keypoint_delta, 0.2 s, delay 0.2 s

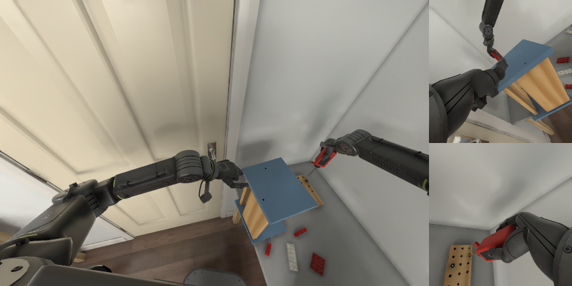R 494 546 438, 3 100 -1, 39 -1 92, 36, tips 15 17 105, 19 66 107, 5 64 107, -11 63 104, -23 56 92. L 58 488 268, 19 98 8, -90 21 -39, 0, tips 62 -73 57, 18 -35 54, 4 -52 63, -8 -31 49, -17 -31 46. Base. Camera 1598, 0 73 68, 100 0 0

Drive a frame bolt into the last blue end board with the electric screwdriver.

R530545511503499516499499484t499537484i500488499m500483495r501485496l500499500 L500500501499500499499500499t500500500i500500500m500499499r500500500l500500500 B500500500
